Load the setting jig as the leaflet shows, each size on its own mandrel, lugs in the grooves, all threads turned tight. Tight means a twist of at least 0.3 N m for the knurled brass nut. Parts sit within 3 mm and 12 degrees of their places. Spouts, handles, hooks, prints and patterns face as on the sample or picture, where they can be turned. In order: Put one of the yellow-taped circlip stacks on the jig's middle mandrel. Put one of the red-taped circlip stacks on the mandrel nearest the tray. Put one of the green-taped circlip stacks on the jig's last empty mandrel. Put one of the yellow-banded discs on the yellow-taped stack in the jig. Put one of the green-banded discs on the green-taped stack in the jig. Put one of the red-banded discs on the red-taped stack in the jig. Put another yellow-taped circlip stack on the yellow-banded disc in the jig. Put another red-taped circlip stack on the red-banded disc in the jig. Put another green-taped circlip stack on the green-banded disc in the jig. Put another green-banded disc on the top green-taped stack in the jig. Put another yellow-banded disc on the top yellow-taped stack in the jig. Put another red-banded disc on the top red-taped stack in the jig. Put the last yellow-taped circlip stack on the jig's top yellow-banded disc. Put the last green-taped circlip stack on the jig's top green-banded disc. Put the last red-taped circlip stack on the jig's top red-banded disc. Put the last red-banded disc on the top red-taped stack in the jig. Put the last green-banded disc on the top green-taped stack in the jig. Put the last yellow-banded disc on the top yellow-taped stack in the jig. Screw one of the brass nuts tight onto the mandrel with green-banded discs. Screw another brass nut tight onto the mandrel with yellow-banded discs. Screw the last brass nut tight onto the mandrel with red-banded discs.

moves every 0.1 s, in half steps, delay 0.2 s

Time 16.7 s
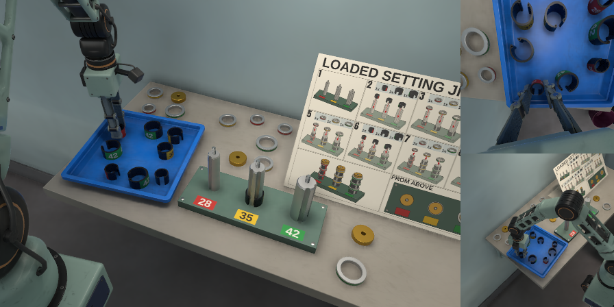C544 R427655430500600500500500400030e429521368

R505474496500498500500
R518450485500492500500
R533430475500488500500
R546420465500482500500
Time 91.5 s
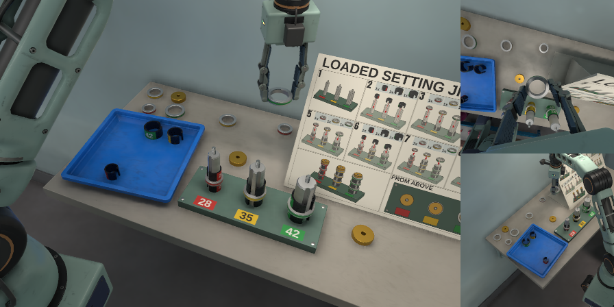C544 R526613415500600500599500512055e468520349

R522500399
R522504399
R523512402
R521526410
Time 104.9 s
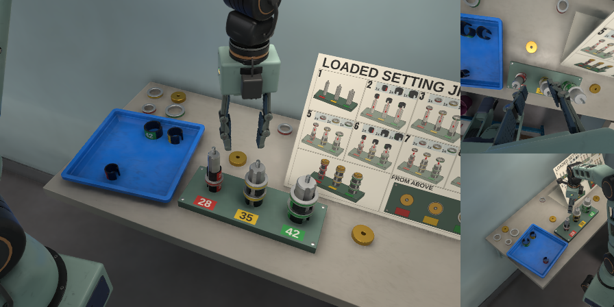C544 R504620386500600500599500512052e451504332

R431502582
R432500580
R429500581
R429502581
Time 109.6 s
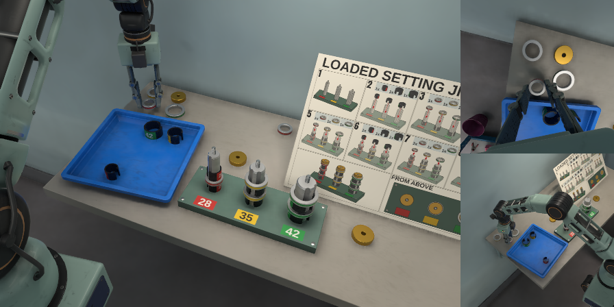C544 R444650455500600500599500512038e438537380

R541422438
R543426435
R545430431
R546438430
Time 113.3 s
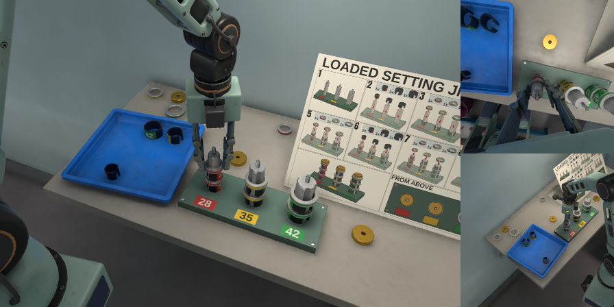C544 R491637384500600500599500512038e450505335

R500500500
hold
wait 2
R500486500
R500472500
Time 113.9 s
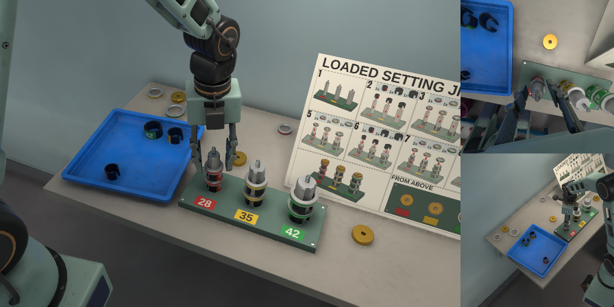C544 R491637384500600500599500512049e451505336

R499452502
R494442506
R484452523
R474472545500498500500
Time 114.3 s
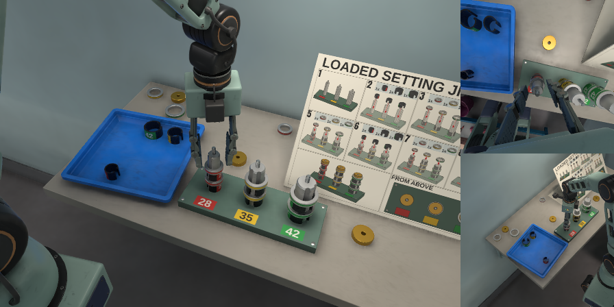C544 R491631384500600500599500512049e448503333

R460490567
R449504582500498500500
R445522589500496500500
R448538588
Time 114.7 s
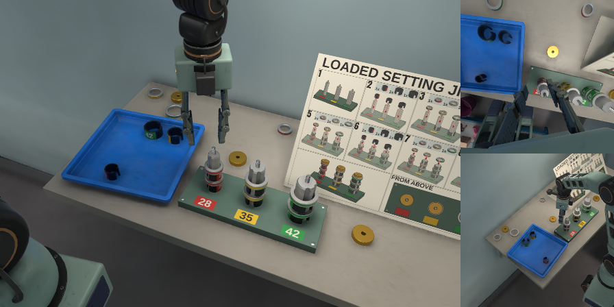C544 R486624393500600500599500513049e445503333

R450552584502498501500
R452562578503496499500
R455564573
R460560567502498501500
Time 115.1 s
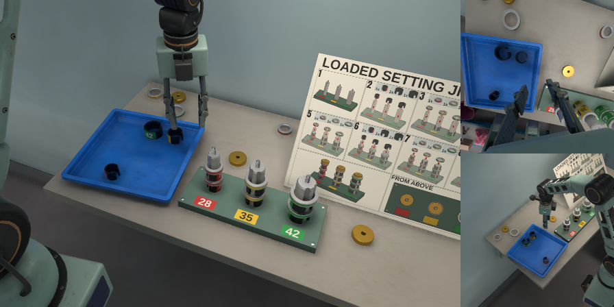C544 R474631412500600499599500515049e446509347

R471546550502498501500
R482530531
R492516514
R498512503
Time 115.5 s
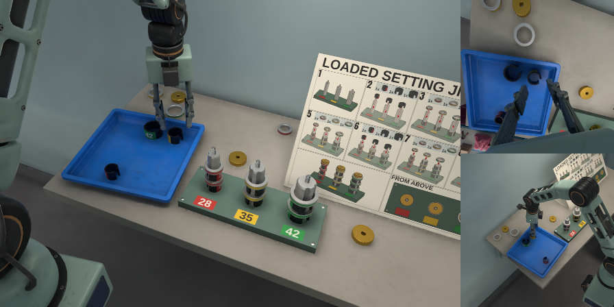C544 R465644426500600499599500517049e446518360

hold
hold
hold
hold
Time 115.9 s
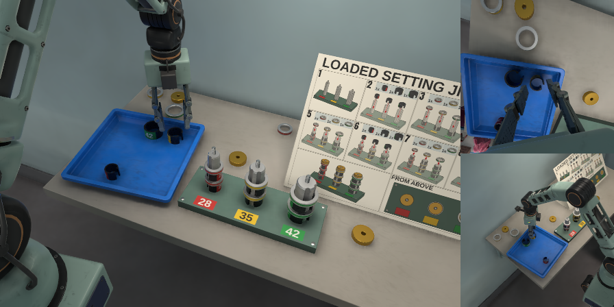C544 R464647427500600500599500517049e447519362

R500510500
R500522500
R500532500
R500532500
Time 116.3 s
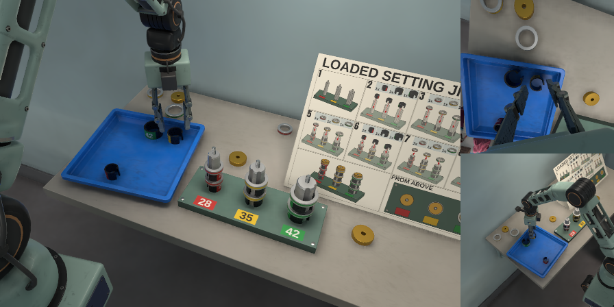C544 R464648427500600500599500517049e447520363

R500524500
R500514500
hold
hold
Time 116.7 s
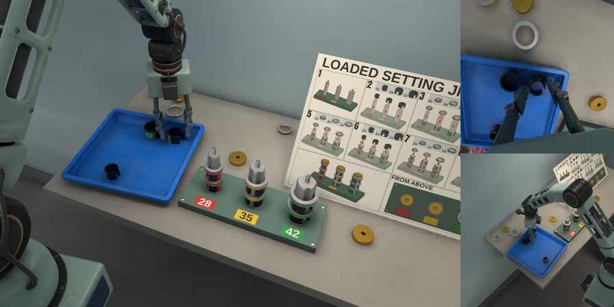C544 R464654427500600500599500517049e448523366

R500500500500500500460
R500500500500500500460
R500500500500500500460
R500500500500500500460
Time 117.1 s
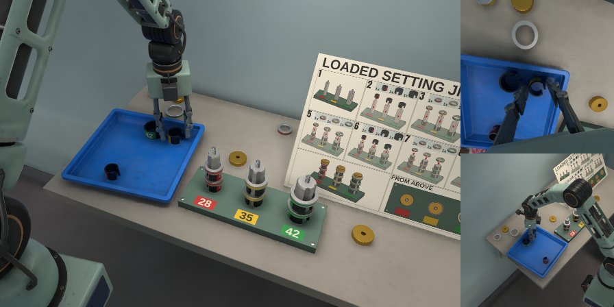C544 R464655427500600500599500517048e448523366

hold
hold
hold
hold
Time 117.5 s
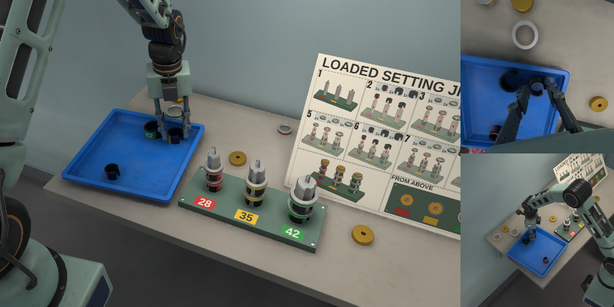C544 R464655427500600500599500517039e448523366

R503488499
R505472496500504500500
R516446481500514500500
R529426466500526500500
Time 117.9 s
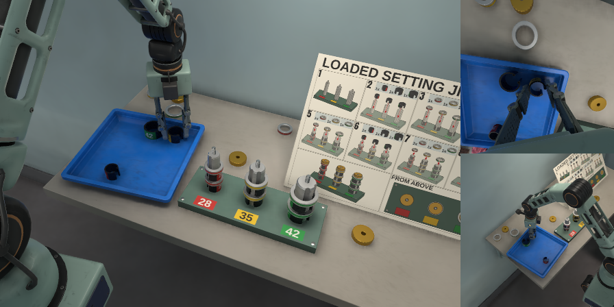C544 R465653427500600500599500517039e448523366

R544416454500536500500
R550418446499540502500
R555420442499544502500
R554424439500546500500
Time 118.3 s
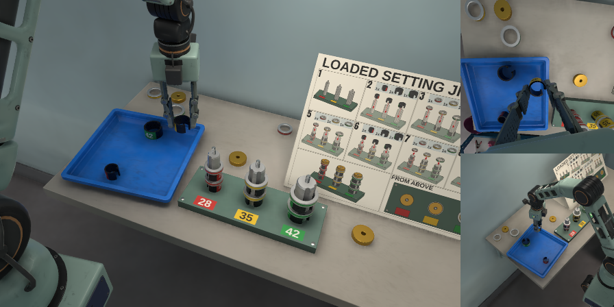C544 R471639421500600500600500500039e446514356

R559432435500550500500
R563442433497552501500
R571458426497558501500
R575476421500562500500
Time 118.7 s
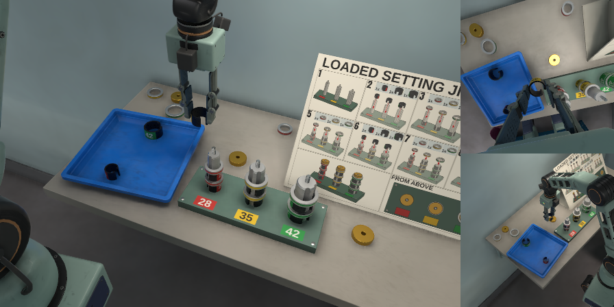C544 R485621406500600501592500460039e444506342

R575492421500562500500
R575498421500562500500
R570500425498558499500
R562500434498550499500
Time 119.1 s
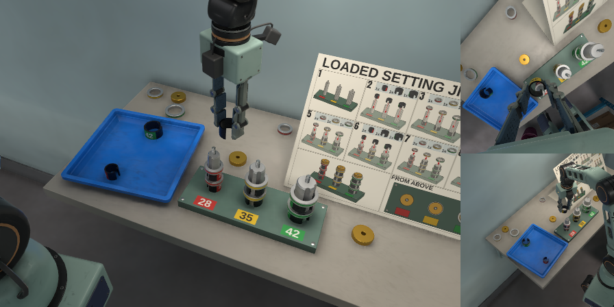C544 R499617391500600501569501428039e445504335

R545504452498536499500
R528510472500522500500
R512518488
R505522496
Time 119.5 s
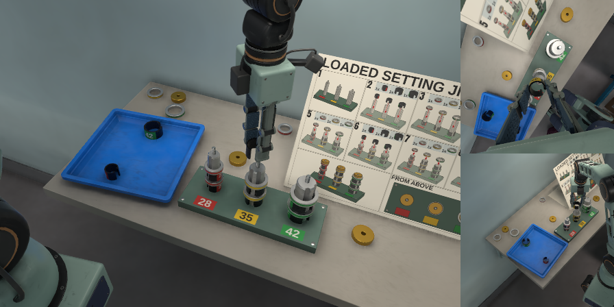C544 R512617377500600500537500407039e448504333

R500520500498500499500
R500516500
R500510500
R500504500
